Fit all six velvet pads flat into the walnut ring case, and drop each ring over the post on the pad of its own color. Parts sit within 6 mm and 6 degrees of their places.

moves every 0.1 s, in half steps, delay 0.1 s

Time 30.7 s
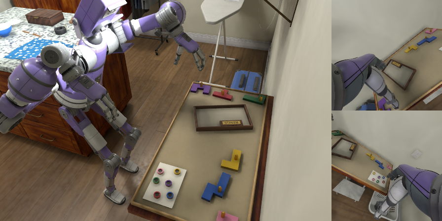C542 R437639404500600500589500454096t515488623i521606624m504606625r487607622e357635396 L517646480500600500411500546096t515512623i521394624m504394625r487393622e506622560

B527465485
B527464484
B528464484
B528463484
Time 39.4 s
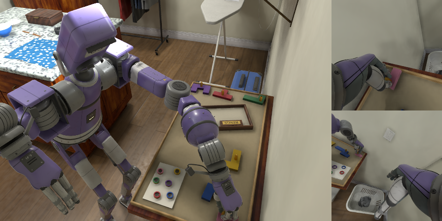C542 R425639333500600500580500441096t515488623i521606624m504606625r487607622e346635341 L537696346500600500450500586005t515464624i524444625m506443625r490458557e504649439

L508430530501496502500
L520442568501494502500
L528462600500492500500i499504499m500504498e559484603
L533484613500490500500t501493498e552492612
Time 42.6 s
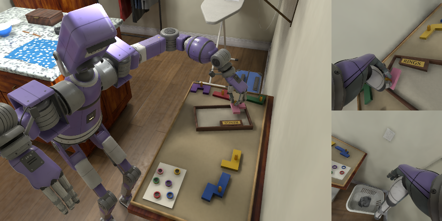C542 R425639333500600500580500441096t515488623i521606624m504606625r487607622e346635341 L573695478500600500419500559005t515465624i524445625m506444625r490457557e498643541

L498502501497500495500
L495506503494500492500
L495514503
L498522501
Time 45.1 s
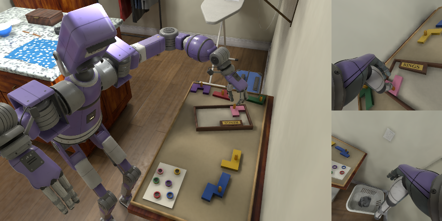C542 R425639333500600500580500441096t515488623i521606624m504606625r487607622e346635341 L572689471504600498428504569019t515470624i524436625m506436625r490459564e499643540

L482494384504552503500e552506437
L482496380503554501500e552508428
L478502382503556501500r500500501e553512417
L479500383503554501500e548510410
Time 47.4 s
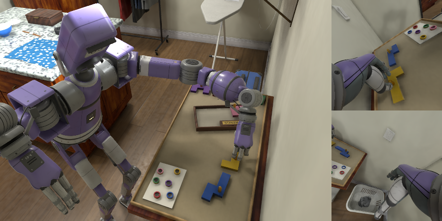C542 R425639333500600500580500441096t515488623i521606624m504606625r487607622e346635341 L560699404499600500527500596020t515471624i524436625m506436625r490460566e519652479

L500524500
L500516500
hold
hold
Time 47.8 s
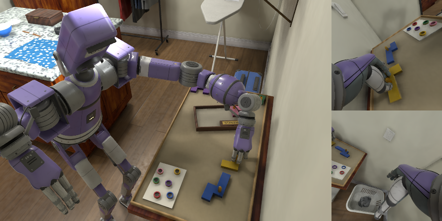C542 R425639333500600500580500441096t515488623i521606624m504606625r487607622e346635341 L560703404500600500526500596020t515471624i524436625m506436625r490460566e519653478

L500500500
hold
Lt500498500i500503500m500502500
Lt500496500i500505500m500504500
Li500505500m500504500
Lt500496500i500506500m500505500
Lt500497500i500506500m500505500
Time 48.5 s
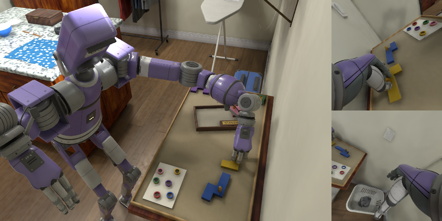C542 R425639333500600500580500441096t515488623i521606624m504606625r487607622e346635341 L560703404500600500526500596011t515467624i524441626m506440625r490460566e519653478

Lt500497500i500506500m500505500
Lt500501500i500506500m500505500
Lt500499500i499502499m501500500
Lt500494498i499503498m500501498r500500499
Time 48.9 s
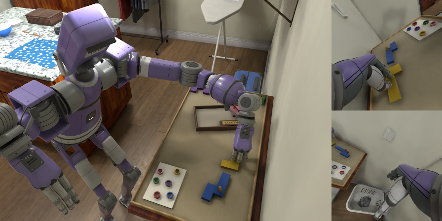C542 R425639333500600500580500441096t515488623i521606624m504606625r487607622e346635341 L560703404500600500526500596007t515467625i524446626m506444626r490460566e519653478

Lt501488497i499503498m500502498r500500497
Li499504498m500504498
Lr500500497
Li498505498m500505498r500500497
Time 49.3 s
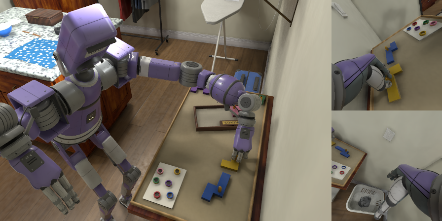C542 R425639333500600500580500441096t515488623i521606624m504606625r487607622e346635341 L560703404500600500526500596005t515464624i524446625m507444625r490460563e519653478

hold
Lr500500497
L500498500
L500484500r500499497
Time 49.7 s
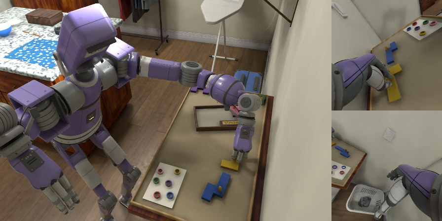C542 R425639333500600500580500441096t515488623i521606624m504606625r487607622e346635341 L560703404499600500526500596005t515464624i524445625m507444625r490460560e519653478

L501466502e502478508
L500444504500496500500e505466515
L498430514502490499500r500499498
L497432539502472499500
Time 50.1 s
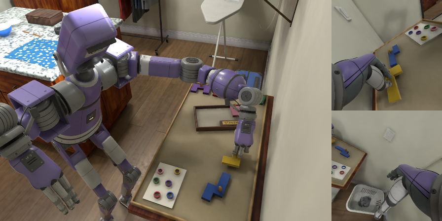C542 R425639333500600500580500441096t515488623i521606624m504606625r487607622e346636341 L560690406500600501521499598004t515464624i524446625m507444625r490458557e520647482

L496448564500452500500
L495474578498442501500r500499499
L495492578498442501500
L495500576499442503500
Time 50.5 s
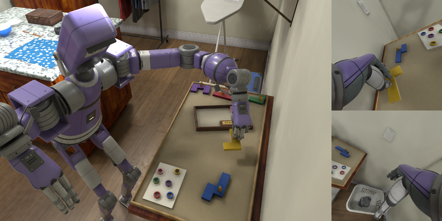C542 R425639334500600500580500441096t515488623i521606624m504606625r487607622e346636341 L559685421501600500483500599004t515464624i524446625m507444625r490457556e518644506

L495500576499442503500
L494500579501442502500
L494500579500440500500
L495500578500440500500
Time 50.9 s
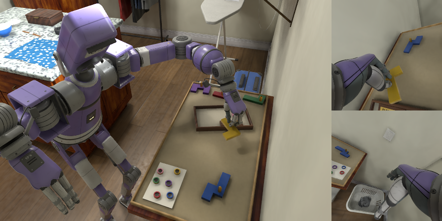C542 R425639333500600500580500441096t515488623i521606624m504606625r487607622e346635341 L558685438500600500443500582004t515464624i524446625m507444625r490457556e511643524

L495500578501440502500
L495500578501440502500i500504499m499505498
L495500578500440500500
L495500578500442500500
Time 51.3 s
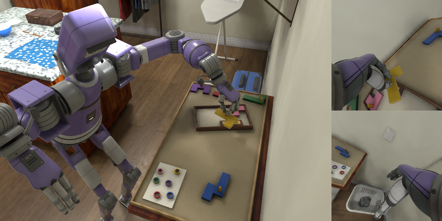C542 R425639333500600500580500441096t515488623i521606624m504606625r487607622e346635341 L557685455500600500413500549004t515464624i524446625m506444625r490457556e503642535

L495500578500440500500
L495504578500440500500
L497512577501442502500
L497530562501454502500
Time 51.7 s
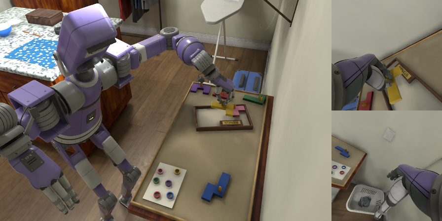C542 R425639333500600500580500441096t515488623i521606624m504606625r487607622e346635341 L556687474500600500400500502004t516464624i525446625m506444625r490457556e497641542

L497544539500468500500t500492498i499503499
L498542523500482500500t500493498i499502499m500504498
L499530507t500495498
L500516500r500500501
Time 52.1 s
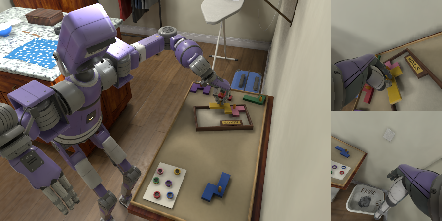C542 R425639333500600500580500441096t515488623i521606624m504606625r487607622e346635341 L556695478500600500400500491004t516464624i524446625m506444625r490457556e495642543

hold
Lt500494498
hold
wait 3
L498498501494504487500
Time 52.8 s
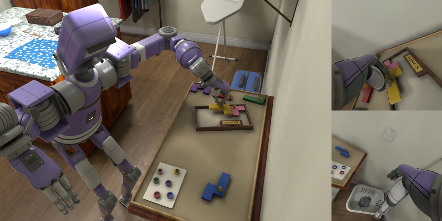C542 R425639333500600500580500441096t515488623i521606624m504606625r487607622e346635341 L556695478500600500400500491004t516464624i524446625m506444625r490457557e496642543

L495498503489508477500
L493508503491506482500
L498518501
L504522500
